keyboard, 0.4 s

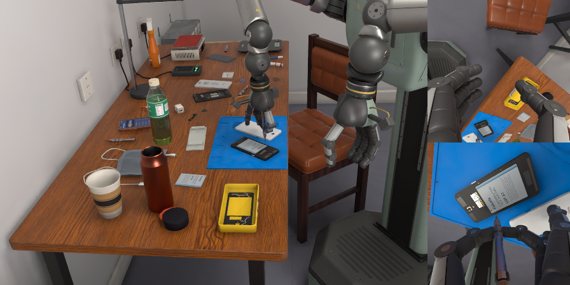R 106 705 1300, 7 100 3, -38 0 93, 5, tips 0 -13 129, 23 81 144, 0 10 131, -23 81 144. L 245 553 862, -16 98 -8, -90 -18 -40, 52, tips 0 36 145, 23 -34 146, 0 -34 146, -23 -34 146. Base. Camera 770, -4 49 87, 100 8 0

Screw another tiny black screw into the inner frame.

R> a3 s3 k1 q51 x5 L> x1
